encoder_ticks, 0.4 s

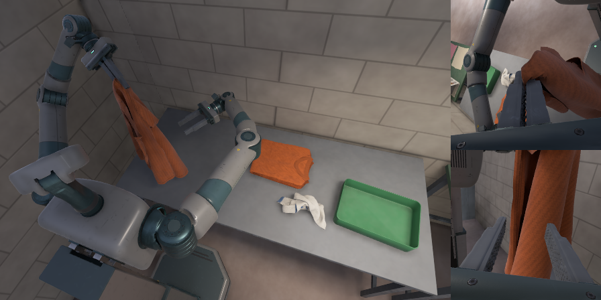R joints 81 17 -92 55 -12 101 -100, 568 15 490, -78 62 -10, 62 78 0, 58. L joints 101 41 -53 90 143 -100 -81, 483 144 786, -35 -68 -65, -48 72 -50, 3. Torso joints 924. Base. Camera -42 -505 1342, 52 27 -81, 33 -94 -10
2971,2238,999,2678,1911,3199,908,58,3193,2511,1443,3067,3678,907,1121,3,924,0,0,2048

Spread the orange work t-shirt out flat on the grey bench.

2970,2238,999,2678,1910,3199,908,58,3209,2519,1403,3056,3711,911,1256,0,924,0,0,2048
